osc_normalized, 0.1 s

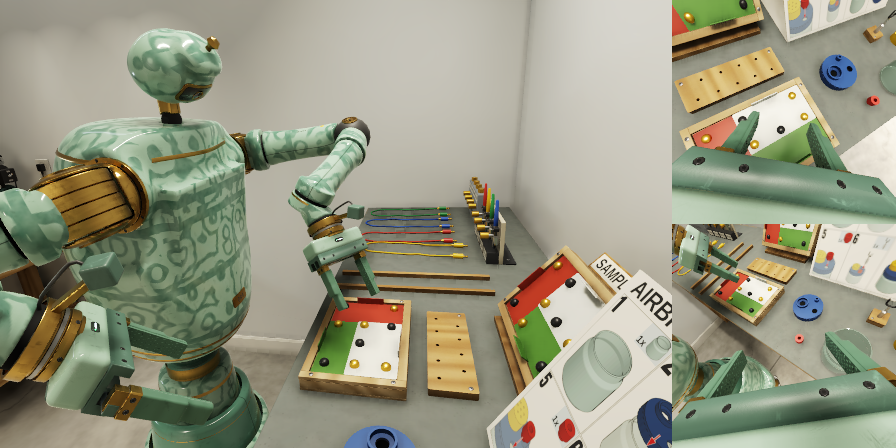R 292 -384 198, 53 52 -67, 70 -72 -1, 110. L 432 -73 127, 46 -39 -80, -65 -76 0, 67. Base. Camera 542 -675 474, -21 92 -32, 98 20 -7

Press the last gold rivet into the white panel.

[0.000, 0.000, 0.000, 0.000, 0.000, 0.000, -1.00, -0.083, 0.102, 0.048, 0.010, 0.000, 0.023, -0.40, 0.000, 0.000, 0.000]
